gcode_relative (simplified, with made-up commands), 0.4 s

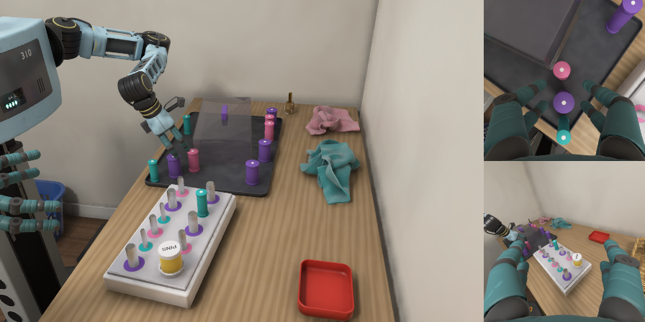R 426 -320 323, 60 76 -26, 74 -65 -17, 112, tips 19 -66 131, 19 66 131, -19 66 131, -19 -66 131. L 408 202 107, 32 28 -91, 65 -76 0, 51, tips 19 34 131, 19 -33 131, -19 -33 131, -19 34 131. Base. Camera 864 -713 682, -23 82 -53, 96 27 -1

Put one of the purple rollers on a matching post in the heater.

T2 G91 G1 X0.0 Y-0.7 Z-18.8 A0.0 B0.0 C0.0 S51.3
